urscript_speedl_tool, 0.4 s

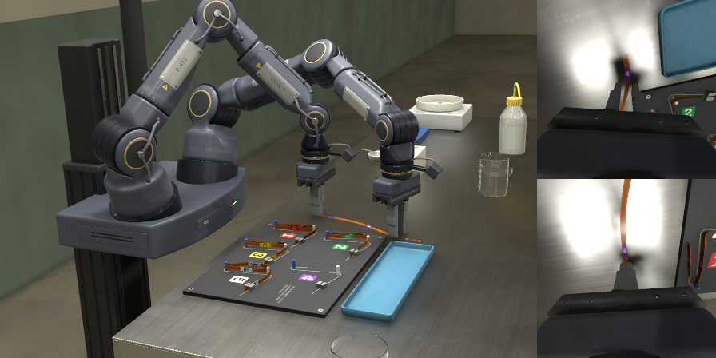R 88 589 1655, 0 100 0, -48 0 -88, 0. L 250 588 1507, 0 100 -1, -70 -1 -72, 19. Base. Camera 1454, -1 29 96, 100 4 0

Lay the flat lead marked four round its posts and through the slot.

speedl(in_tool([0.000, 0.000, 0.000, 0.00, 0.00, 0.00]), a=5) # right
rq_move(255) # right
speedl(in_tool([-0.001, -0.001, 0.008, 0.00, 0.00, 0.02]), a=5) # left
rq_move(255) # left
set_base([0.000, 0.000, 0.000])
